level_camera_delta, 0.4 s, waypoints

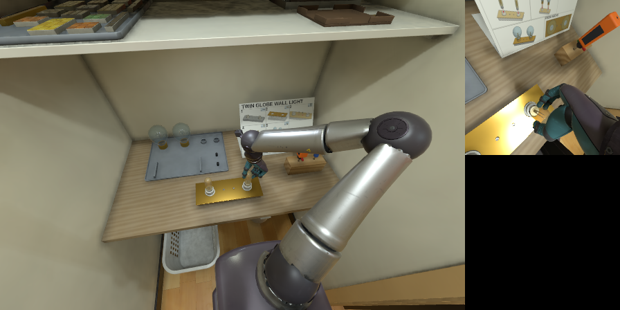R 72 646 444, -37 91 -19, 79 42 44, 29, tips 15 25 124, 24 67 125, 7 71 125, -10 40 59, -21 40 53. Base. Camera 1612, 0 75 66, 100 0 0

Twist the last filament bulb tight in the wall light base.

R500501496499621500485t500511498i499493498m500491498r500501499l500501498 B500500500
